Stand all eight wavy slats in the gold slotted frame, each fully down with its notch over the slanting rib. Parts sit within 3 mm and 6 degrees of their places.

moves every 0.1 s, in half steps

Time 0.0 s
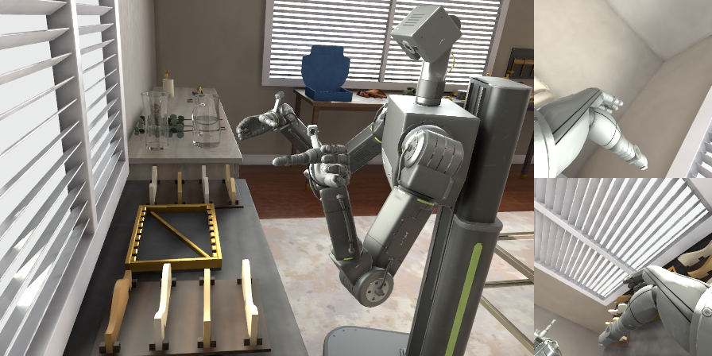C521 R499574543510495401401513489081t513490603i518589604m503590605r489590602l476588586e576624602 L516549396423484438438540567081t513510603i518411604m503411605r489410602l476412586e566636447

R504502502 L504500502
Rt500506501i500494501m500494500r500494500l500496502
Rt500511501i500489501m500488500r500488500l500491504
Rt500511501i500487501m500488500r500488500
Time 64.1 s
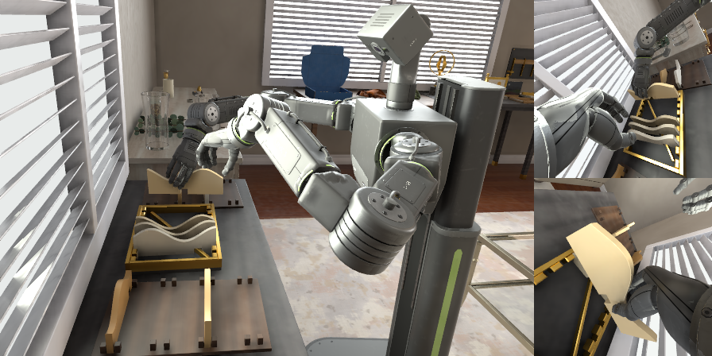C521 R448608509458591500512505401007t513530605i517550606m504550605r490549602l477545592e519565587 L479578462484596524576527441026t512480604i518441605m503442605r489441602l477440592e547567379

R494526428498466499500
R504532448497476501500
R512534468
R516526481
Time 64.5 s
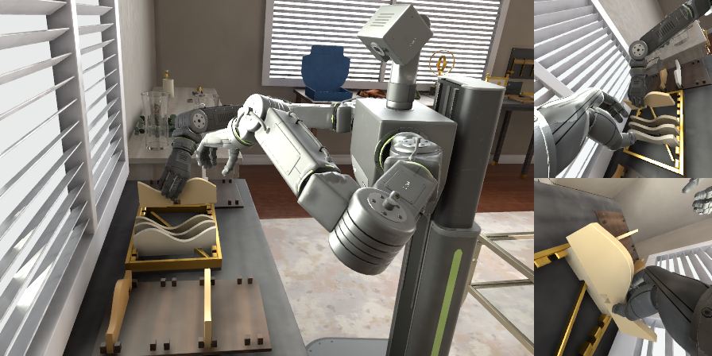C521 R444613501460591493525504403007t513530605i517550606m504550605r490548602l477545592e515570578 L479578462484596524576527441026t512480604i518441605m503442605r489441602l477440592e547567379

hold
hold
hold
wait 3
R526494484t499517494
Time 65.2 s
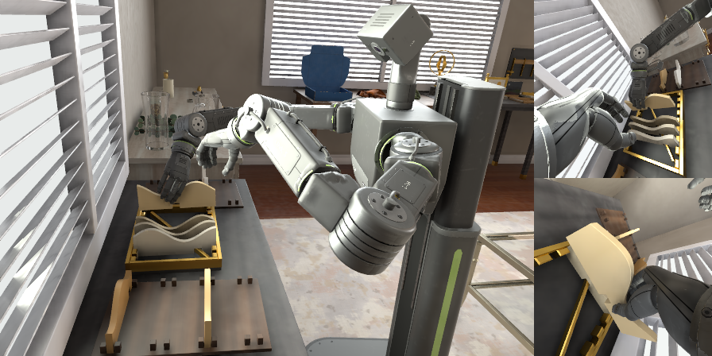C521 R444615501459591493525504403007t513530605i517550606m504550605r490548602l477545592e515572577 L479578462484596524576527441026t512480604i518441605m503442605r489441602l477440592e547567379

R527494482
hold
hold
hold
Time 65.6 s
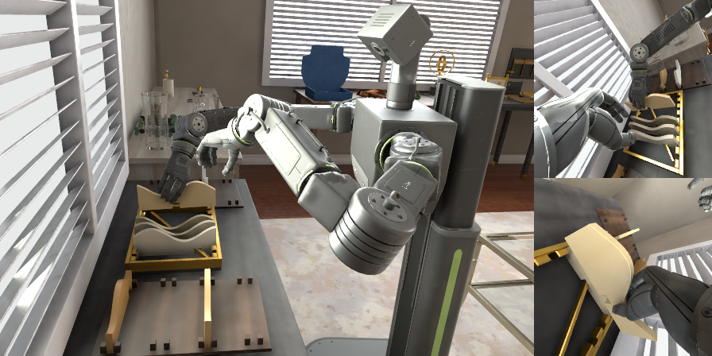C521 R444615500459591493525504403007t512530605i517550606m503550605r489549602l477545592e515571577 L479578462484596524576527441026t512480604i518441605m503442605r489441602l477440592e547567379

R524508483502494501500
R523522480503494499500e482516437
R522538480
R522544480
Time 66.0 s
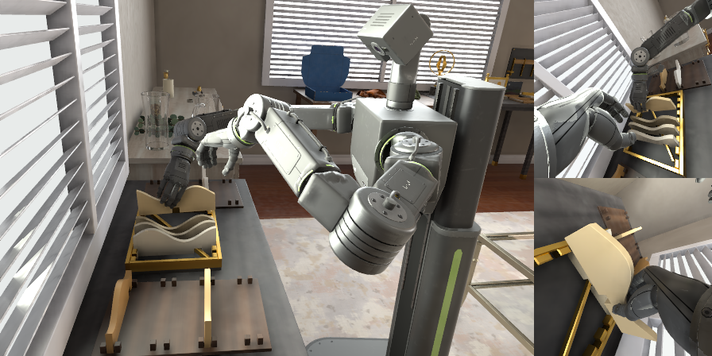C521 R444619500460591494524505403007t512530605i517550606m503550605r489549602l477545592e514572576 L479578462484596524576527441026t512480604i518441605m503442605r489441602l477440592e547566379

R522546482
R526544484
R526538484
R526534484
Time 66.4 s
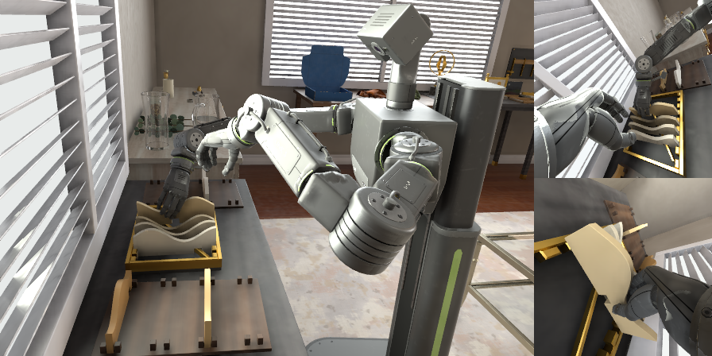C521 R444627499460592495524505403007t512530605i517550606m503550605r489549602l477545592e514576574 L479578462484596524576527441026t512480604i518441605m503442605r489441602l477440592e547566379

R523524480
R522518480
R522512480497492501500
R523512480495492502500
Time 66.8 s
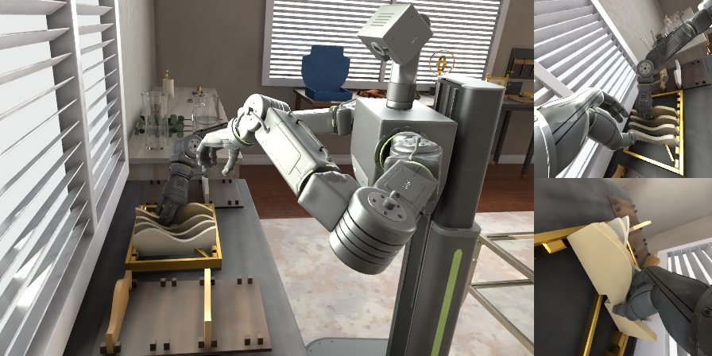C521 R443630499460592495524505403007t512530605i517550606m503550605r489548602l477545592e514579573 L479578462484596524576527441026t512480604i518441605m503442605r489441602l477440592e547566379

R527512482489492504500
R530512486486492506500m500497500
R529508488485492508500
R531508487487492509500
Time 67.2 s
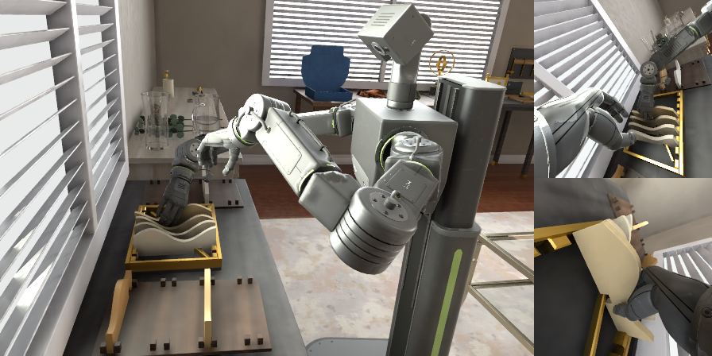C521 R443633500458590489523499403007t511530605i517550606m503550606r489549602l477545592e516582575 L479577462484596524576527441026t512480604i518441605m503442605r489441602l477440592e547566379

R528508485
Rt503517494m500496498
hold
hold
hold
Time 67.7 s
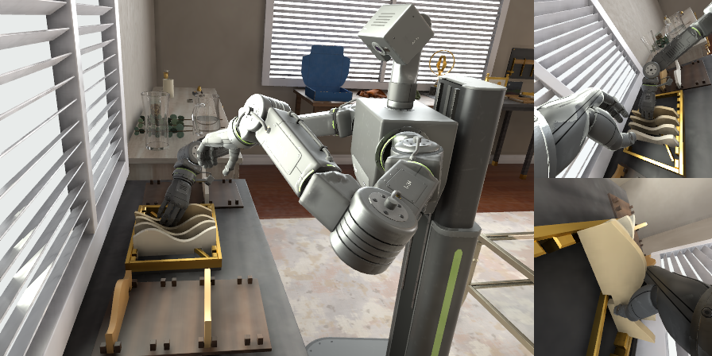C521 R443634500456589486523496403007t510530605i517550606m503549606r489549602l477545592e517584576 L479578462484596524576527441026t512480604i518441605m503442605r489441602l477440592e547567379

R523500485t505517494
R522502487
R522506488499492506500
R523508489499492511500
R523510489500492513500e493512465
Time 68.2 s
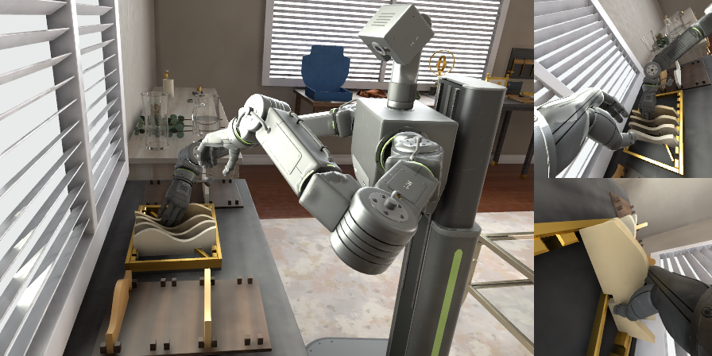C521 R443634500454588485524496403007t511530605i517550606m503550605r489549602l477545592e517585577 L479577462484596524576527441026t512480604i518441605m503442605r489441602l477440592e547567379

R524512492501492516500e492516467
R522516493503492517500
R519494489499496502500 L505502503
hold
